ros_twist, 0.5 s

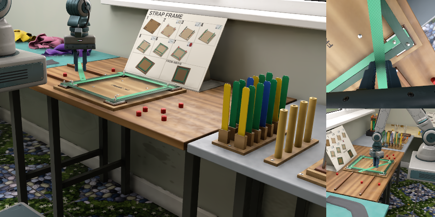R 420 32 73, 0 0 -100, -82 58 0, 18. Base. Camera -549 -1202 422, 73 62 -31, 65 -76 3

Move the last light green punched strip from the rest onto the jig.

twist: {linear: {x: -0.071, y: -0.177, z: -0.018}, angular: {x: 0.01, y: 0.00, z: 0.73}}
gripper: {position: 0.000}
cmd_vel: {linear: {x: 0.000, y: 0.000}, angular: {z: 0.000}}
